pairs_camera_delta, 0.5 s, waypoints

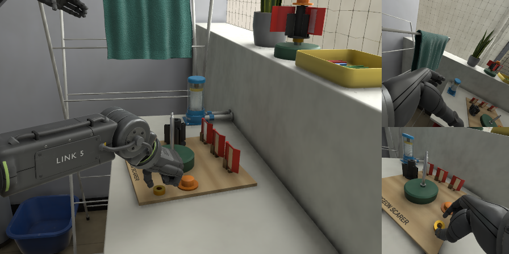R -65 113 710, -19 74 65, 88 -16 45, 16, tips 13 20 104, 13 59 105, 5 37 62, -8 34 55, -18 33 50. L -361 -356 1015, 62 70 -35, -66 22 -72, 81, tips 13 10 103, 18 -89 104, 3 -89 105, -11 -90 102, -24 -88 86. Base. Camera 1257, 1 -93 -37

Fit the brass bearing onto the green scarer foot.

R: position x=+1 y=+13 z=+7 rotation rx=-0.1 ry=+0.2 rz=-0.1 grip=+4 thumb thumb_x=+0 thumb_y=-3 thumb_z=+0 index index_x=+0 index_y=+3 index_z=+0 middle middle_x=+0 middle_y=+0 middle_z=+1 ring ring_x=+0 ring_y=+0 ring_z=+0 little little_x=+1 little_y=+0 little_z=+1 | L: position x=+0 y=+0 z=+0 rotation rx=+0.0 ry=+0.0 rz=+0.0 | base forward=+0 left=+0 turn_left=+0.0
